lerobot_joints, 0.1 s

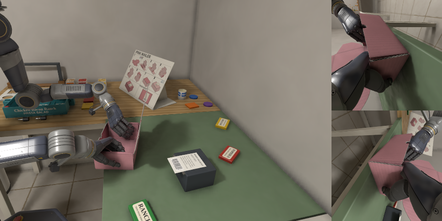R joints -34 5 24 89 33 -51 -107, 507 -47 31, 70 -6 -72, 2 100 -6, 3, tips 15 39 122, 19 57 125, 4 56 125, -12 55 121, -27 55 109. L joints 44 15 -43 79 58 -61 -128, 542 157 28, 72 -3 -69, 10 99 5, 19, tips 14 -33 123, 20 -69 125, 3 -66 126, -13 -61 121, -27 -61 109. Torso joints 620. Base. Camera 579 -648 554, 14 88 -45, 99 -14 4
{"right_j1.pos": -34.1, "right_j2.pos": 4.6, "right_j3.pos": 23.9, "right_j4.pos": 88.7, "right_j5.pos": 33.1, "right_j6.pos": -51.5, "right_j7.pos": -107.2, "right_grip.pos": 3, "right_thumb_x.pos": 14.7, "right_thumb_y.pos": 38.6, "right_thumb_z.pos": 122.3, "right_index_x.pos": 18.5, "right_index_y.pos": 57.3, "right_index_z.pos": 124.6, "right_middle_x.pos": 4.1, "right_middle_y.pos": 56.0, "right_middle_z.pos": 125.4, "right_ring_x.pos": -12.1, "right_ring_y.pos": 54.9, "right_ring_z.pos": 121.1, "right_little_x.pos": -27.4, "right_little_y.pos": 54.9, "right_little_z.pos": 108.7, "left_j1.pos": 44.4, "left_j2.pos": 15.5, "left_j3.pos": -43.0, "left_j4.pos": 78.5, "left_j5.pos": 58.3, "left_j6.pos": -60.8, "left_j7.pos": -128.3, "left_grip.pos": 20, "left_thumb_x.pos": 14.3, "left_thumb_y.pos": -33.1, "left_thumb_z.pos": 122.9, "left_index_x.pos": 19.6, "left_index_y.pos": -68.7, "left_index_z.pos": 124.9, "left_middle_x.pos": 3.0, "left_middle_y.pos": -65.7, "left_middle_z.pos": 126.2, "left_ring_x.pos": -12.8, "left_ring_y.pos": -61.3, "left_ring_z.pos": 120.8, "left_little_x.pos": -27.4, "left_little_y.pos": -61.1, "left_little_z.pos": 109.1, "t1.pos": 620.5, "forward.pos": 0.0, "left.pos": 0.0, "turn_left.pos": 0.0}

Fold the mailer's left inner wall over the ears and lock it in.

{"right_j1.pos": -34.0, "right_j2.pos": 3.5, "right_j3.pos": 23.9, "right_j4.pos": 87.1, "right_j5.pos": 34.6, "right_j6.pos": -49.4, "right_j7.pos": -110.5, "right_grip.pos": 0, "right_thumb_x.pos": 19.8, "right_thumb_y.pos": 67.2, "right_thumb_z.pos": 107.7, "right_index_x.pos": 19.6, "right_index_y.pos": 39.7, "right_index_z.pos": 116.9, "right_middle_x.pos": 4.7, "right_middle_y.pos": 46.1, "right_middle_z.pos": 120.7, "right_ring_x.pos": -12.4, "right_ring_y.pos": 51.9, "right_ring_z.pos": 119.4, "right_little_x.pos": -26.8, "right_little_y.pos": 54.1, "right_little_z.pos": 108.5, "left_j1.pos": 43.8, "left_j2.pos": 16.5, "left_j3.pos": -42.8, "left_j4.pos": 76.7, "left_j5.pos": 58.8, "left_j6.pos": -60.4, "left_j7.pos": -127.9, "left_grip.pos": 0, "left_thumb_x.pos": 18.7, "left_thumb_y.pos": -62.3, "left_thumb_z.pos": 110.2, "left_index_x.pos": 20.0, "left_index_y.pos": -50.4, "left_index_z.pos": 119.8, "left_middle_x.pos": 4.2, "left_middle_y.pos": -51.6, "left_middle_z.pos": 121.5, "left_ring_x.pos": -12.4, "left_ring_y.pos": -59.0, "left_ring_z.pos": 120.1, "left_little_x.pos": -27.5, "left_little_y.pos": -61.7, "left_little_z.pos": 109.1, "t1.pos": 619.1, "forward.pos": 0.0, "left.pos": 0.0, "turn_left.pos": 0.0}
